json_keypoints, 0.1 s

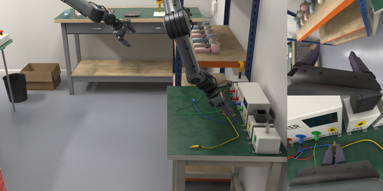R 233 -524 58, 47 -40 -79, -65 -76 0, 11. L 212 269 257, 71 0 -71, -66 -35 -66, 94. Base. Camera -935 -1464 833, 53 74 -42, 81 -59 -2
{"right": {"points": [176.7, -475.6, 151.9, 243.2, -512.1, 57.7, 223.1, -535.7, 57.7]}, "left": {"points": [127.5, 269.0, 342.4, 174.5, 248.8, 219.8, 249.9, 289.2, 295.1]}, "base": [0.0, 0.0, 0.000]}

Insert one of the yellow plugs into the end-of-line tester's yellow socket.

{"right": {"points": [184.4, -482.1, 151.2, 247.8, -521.5, 56.8, 235.1, -536.9, 56.8]}, "left": {"points": [127.5, 269.2, 342.5, 174.5, 249.2, 219.9, 250.0, 289.6, 295.2]}, "base": [-0.1, 0.1, 0.000]}
